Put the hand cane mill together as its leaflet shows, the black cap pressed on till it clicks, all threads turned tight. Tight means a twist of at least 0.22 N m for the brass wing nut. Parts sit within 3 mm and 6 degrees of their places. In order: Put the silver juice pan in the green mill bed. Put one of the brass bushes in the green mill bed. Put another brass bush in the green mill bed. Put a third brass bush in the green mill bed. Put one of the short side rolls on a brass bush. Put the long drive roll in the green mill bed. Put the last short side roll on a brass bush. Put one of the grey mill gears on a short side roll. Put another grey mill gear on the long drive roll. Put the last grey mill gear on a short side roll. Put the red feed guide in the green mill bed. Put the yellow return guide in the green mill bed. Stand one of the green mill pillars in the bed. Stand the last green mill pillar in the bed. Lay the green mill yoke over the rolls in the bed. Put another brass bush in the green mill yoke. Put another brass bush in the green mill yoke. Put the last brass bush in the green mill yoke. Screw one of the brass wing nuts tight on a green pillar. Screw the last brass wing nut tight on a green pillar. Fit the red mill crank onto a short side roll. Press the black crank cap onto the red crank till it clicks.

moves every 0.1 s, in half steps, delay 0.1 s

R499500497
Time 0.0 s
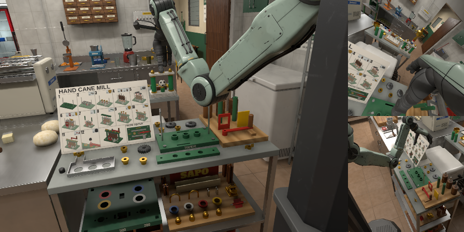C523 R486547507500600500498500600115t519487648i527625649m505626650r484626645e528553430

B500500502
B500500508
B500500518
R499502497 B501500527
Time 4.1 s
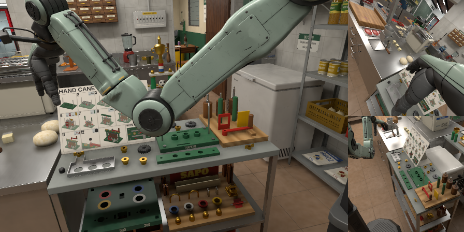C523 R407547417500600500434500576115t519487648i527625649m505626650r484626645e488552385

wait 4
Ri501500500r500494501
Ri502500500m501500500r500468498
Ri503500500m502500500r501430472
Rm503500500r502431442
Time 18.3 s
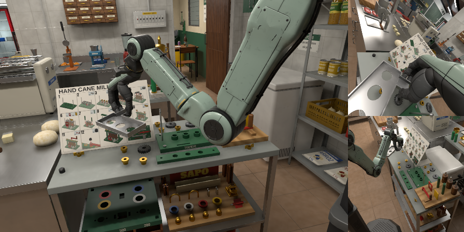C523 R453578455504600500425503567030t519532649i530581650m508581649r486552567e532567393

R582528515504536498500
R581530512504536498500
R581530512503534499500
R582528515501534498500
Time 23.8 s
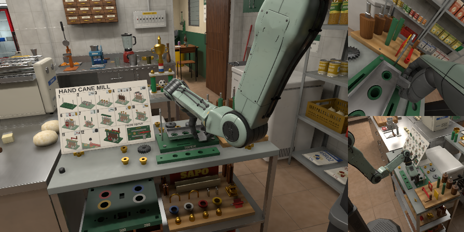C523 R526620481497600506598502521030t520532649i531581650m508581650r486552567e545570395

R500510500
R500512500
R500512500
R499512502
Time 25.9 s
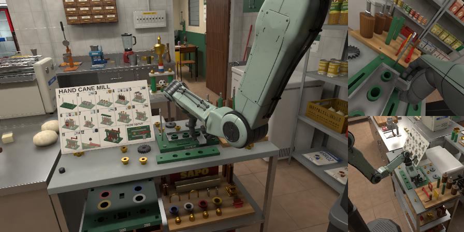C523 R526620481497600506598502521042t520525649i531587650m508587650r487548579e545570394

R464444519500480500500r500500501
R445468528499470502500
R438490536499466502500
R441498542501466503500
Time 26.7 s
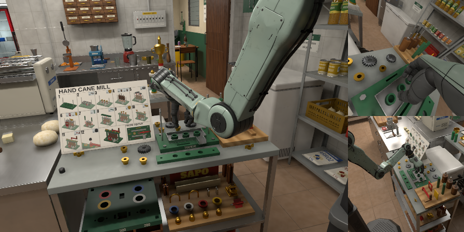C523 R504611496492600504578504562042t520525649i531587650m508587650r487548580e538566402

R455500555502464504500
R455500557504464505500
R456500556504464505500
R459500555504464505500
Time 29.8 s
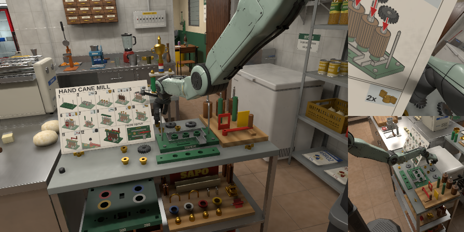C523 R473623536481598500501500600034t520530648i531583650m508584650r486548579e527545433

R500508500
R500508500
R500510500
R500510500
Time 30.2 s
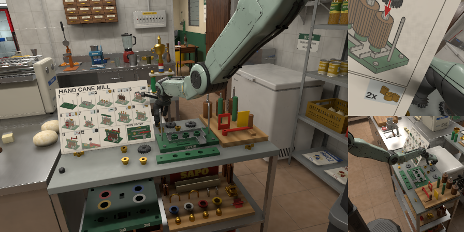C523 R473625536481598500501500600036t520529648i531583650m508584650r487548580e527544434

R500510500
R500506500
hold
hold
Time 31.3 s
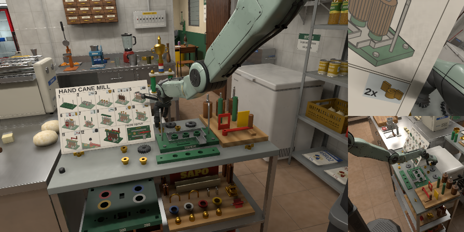C523 R473627536481598500501500600031t520530648i531580650m508581650r487548580e526543435

Rt500503500i500495500m500495500
Rt500503500i500495500m500495500
Rt500503500i500494500m500495500
Rt499500500i500499500m500499500
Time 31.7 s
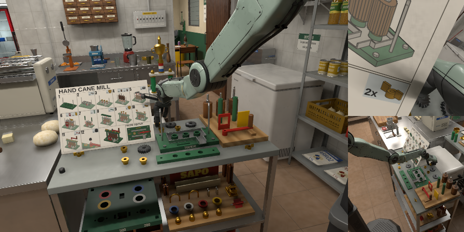C523 R473627536481598500501500600023t520533648i531575650m508576650r487548580e526543435

Rt500507498i499497498m500497498r500500499
Rt501515496i499495497m500495497r500500496
Rt502519495i499492497m500492496
Rt502517496r500500496
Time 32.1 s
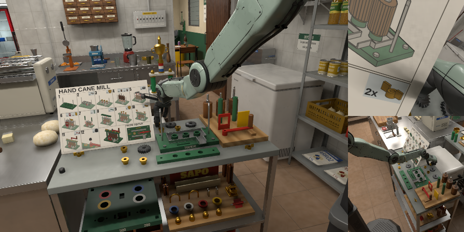C523 R473627536481598500501500600021t520534648i531573649m508575649r487548578e526543435

Rr500500497
Rt501516496i498492498r500500497
R501492498m499492497r500501497
R499478497r500501497
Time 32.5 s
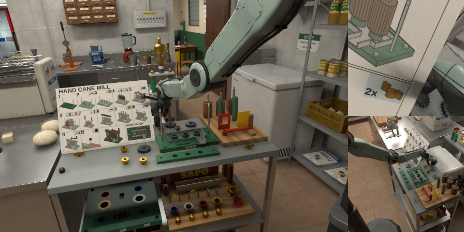C523 R473627536481598500501500600020t520535648i531573650m508575649r487549574e526543435

R504470489
R513470473500496500500r500501497
R519474463500494500500
R524478454500494500500
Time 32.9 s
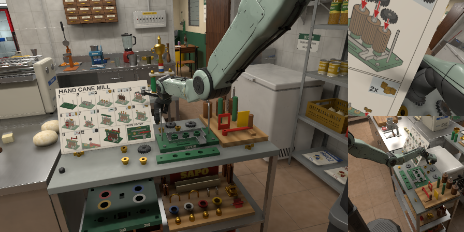C523 R474622533481598500500500600019t520535648i531573650m508575649r487550570e530549429

R530482444500492500500r500501498
R533486434500490500500
R537488427497490501500
R542488418497488501500
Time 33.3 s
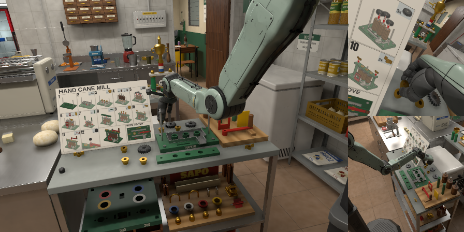C523 R481617521481598500494499600019t520535648i531573650m508575649r487551568e538560415

R545486413500488500500
R546486411498488499500
R542488418498488499500
R535490430498488499500
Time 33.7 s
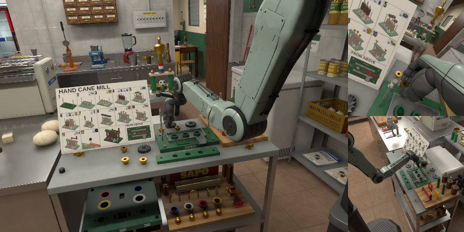C523 R490614502481598498486499599019t520535648i531573650m508575649r487551567e548569398

R523500451497492501500
R515512474497496501500
R506516490
R501514498
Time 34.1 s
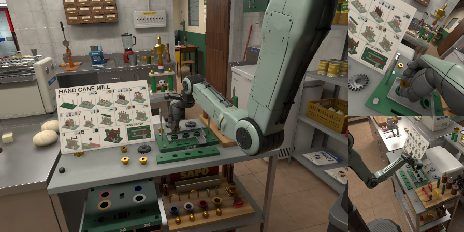C523 R496614491481598497480500598019t520535648i531573650m508575649r487551567e553572387

R499510502
hold
hold
hold
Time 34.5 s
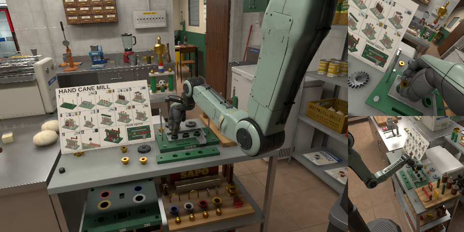C523 R496616491481598496480500598019t520535648i531573650m508575649r487551567e553572387

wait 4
R500500500502500497500
R499502502500500496500
R497504501500500496500
R499504502500500496500
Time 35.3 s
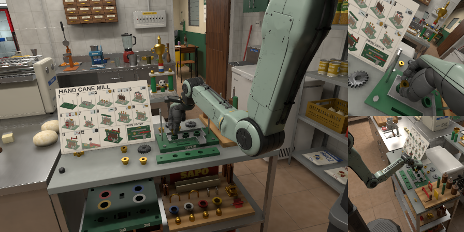C523 R496616491483598496480500598019t520535648i531573650m508575649r487551567e553572387

R500506500
R500508500
R501510498
R501510498
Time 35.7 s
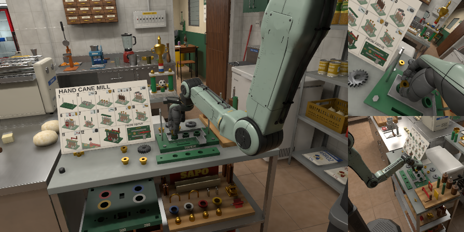C523 R496618491485599496480501598019t520535648i531573650m508575649r487551567e553572388

R500508500
R500508500
R500508500
R500508500
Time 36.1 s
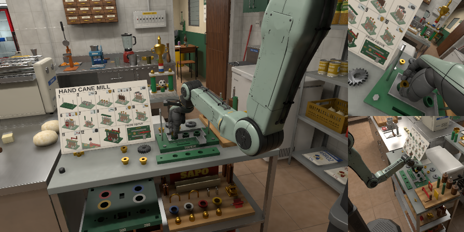C523 R496620491485599496480501598019t520535648i531573650m508575649r487551567e553572387

hold
hold
Rt501514496m500493498r500501500
Rt500506498i499496499m500497499
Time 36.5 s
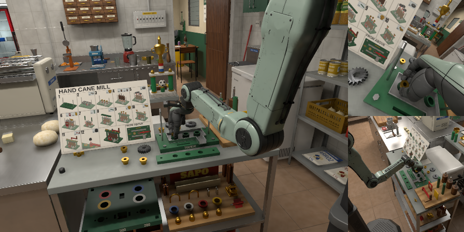C523 R496621491485599496480501598019t520535648i531573650m508575649r487551567e553572387

Rt500499500i500501500m500500499r500499500
Rm500501500r500499500
Ri500501500m500501500
Rt501500500i500501500m500501500
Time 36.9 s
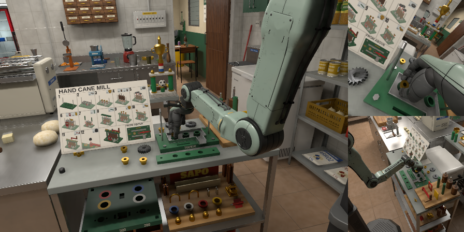C523 R496621491485599496480501598023t520533648i531575650m508576649r487551567e553572387

Rt500499500i500502500m500502500
Rt500495500i500507500m500506500r500500502
Rt500493500i500509500m500507500r500499506
Rt500495500i500507500r500499506
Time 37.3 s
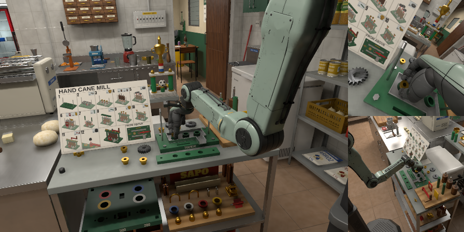C523 R496621491485599496480501598027t520532648i531577650m508579650r487551568e553572387

Rt500499500i500503500r500499507
Rr500499506
Rr500499505
R500490500r500499504
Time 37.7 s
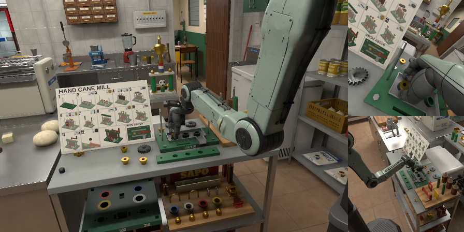C523 R496621491485599496480501598037t520528648i531584650m508584650r487549576e553572387

R498476499
R488468516499500497500
R474468541501500494500
R459480564503502490500
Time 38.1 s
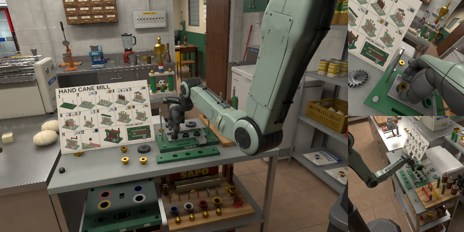C523 R495616492486599496480501598037t520528648i531584650m508584650r487548580e552572389

R448498579503502488500
R446506582504502486500
R451508578503504488500
R461512560503502490500
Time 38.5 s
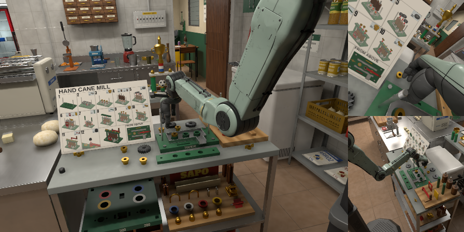C523 R485615508495600498481501598037t520528648i531584650m508584650r487548580e541565406

R472516541504500493500
R487518523
R498516508
R500512500
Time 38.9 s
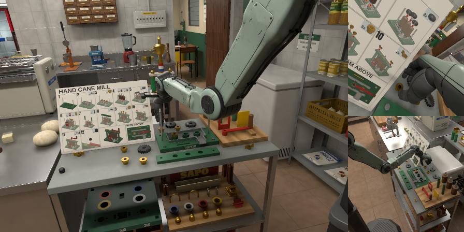C523 R479618519500600499482501598037t520528648i531584650m508584650r487548580e533558417

hold
hold
hold
hold
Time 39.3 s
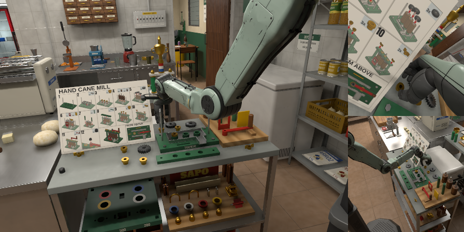C523 R479620519500600500482500598037t520528648i531584650m508584650r487548580e533559416

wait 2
R500508500500502500500
R500518500
R500524500
R500528500
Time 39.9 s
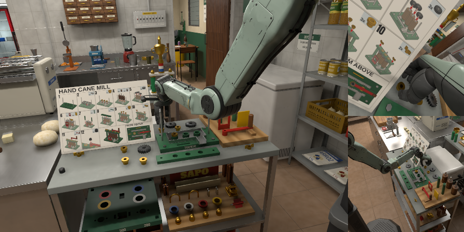C523 R479622519500600500483500599037t520528648i531584650m508584650r487548580e533558417

R500524500
R500516500
R500508500
hold
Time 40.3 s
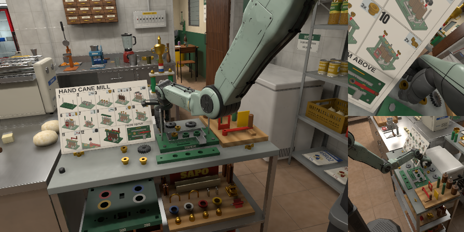C523 R479627519500600500483500599037t520528648i531584650m508584650r487548580e533558417

hold
hold
Rt500503500i500496500m500497500
Rt500504500i500495500m500495500
Rt500504500i500495500
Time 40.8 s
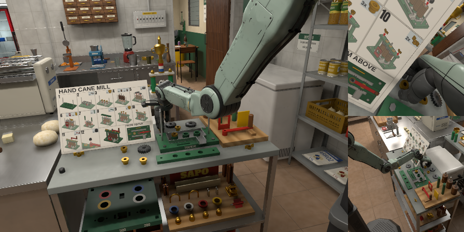C523 R479627519500600500483500599034t520529648i531582650m508583650r487548580e533558417

Rt500504500i500494500m501495500
Rt500503500i500494500m501495500
Rt499503500i500494500
Rt499499500i500499500m500495500
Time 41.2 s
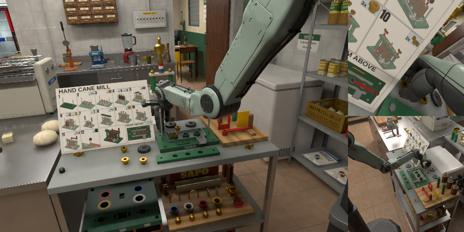C523 R479627519500600500483500599024t520533649i531576650m509577650r487548580e533558417

Rt500504499i499498499m499499499
Rt502511497i499495498m499496498r500500497
Rt502517496i499492498m499495498r500500496
Rt502513497i499494498m500496498
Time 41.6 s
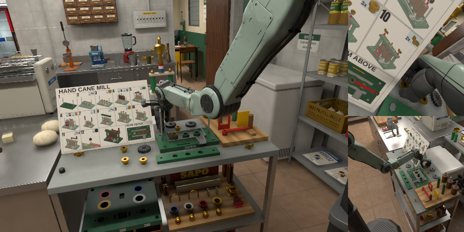C523 R479627519500600500483500599022t519534648i531575650m508575649r487548578e533558417

Ri499493498m500495498r500500496
R501492498t501512497m500494498
R501478498i499492498r500500497
R511462493t501513497r500501497
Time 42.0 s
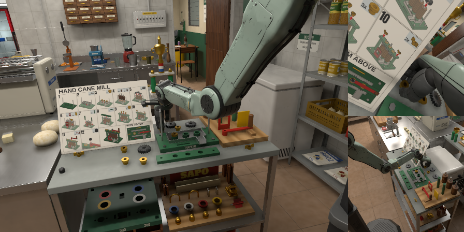C523 R479626519500600500483500599021t520535648i531575650m508575649r487548574e533558417

R526448478r500501497
R546448460500498500500t501515496i498491497m500493497r500501497
R564462445t502517495r500501497
R576476435500498500500
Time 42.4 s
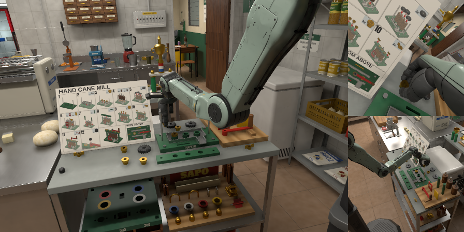C523 R487615512500600500482500598021t519535648i531574650m508575650r487550570e538563410

R580486433500496500500r500501498
R575494437r500502498
R564498445498498499500
R547502458
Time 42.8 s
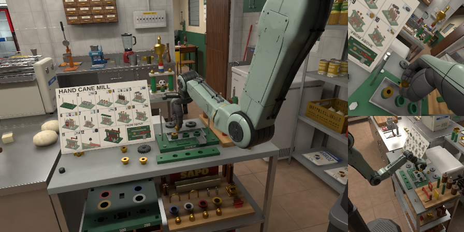C523 R503613498499600501480499598020t520535648i531574650m508575649r487551567e549570394

R530510476
R513516489
R504516498
R500510500
